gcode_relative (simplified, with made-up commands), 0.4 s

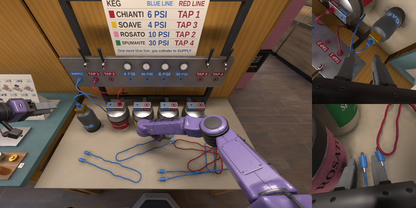R 491 -74 43, 19 -67 -72, -97 -25 -1, 32. L 462 474 335, 69 -32 -65, -12 83 -54, 38. Base. Head 1 48. Camera 129 2 738, 67 1 -74, 1 -100 0

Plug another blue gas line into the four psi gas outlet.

T1 G91 G1 X1.0 Y-3.5 Z-16.6 A-0.3 B0.3 C-0.2 S31.8
